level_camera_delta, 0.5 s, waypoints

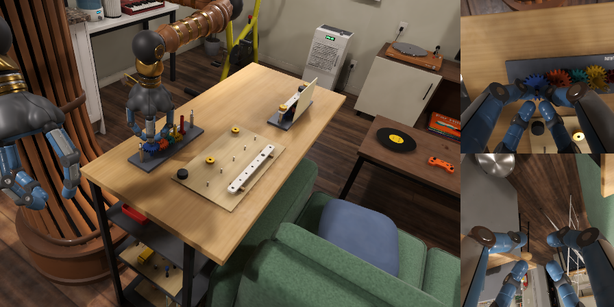R -271 455 397, 38 82 -43, 85 -49 -19, 49, tips 0 -35 179, 34 0 179, 0 34 179, -34 0 179. L -175 610 788, -2 100 0, -14 0 99, 16, tips 0 18 179, 18 0 179, 0 -17 179, -17 0 179. Camera 703, 7 64 77, 99 -11 0

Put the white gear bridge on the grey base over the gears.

R500500500500500500499i501500500m500500500r500500500 L594463493481498482547t500523500i523500500m500476500r475500500
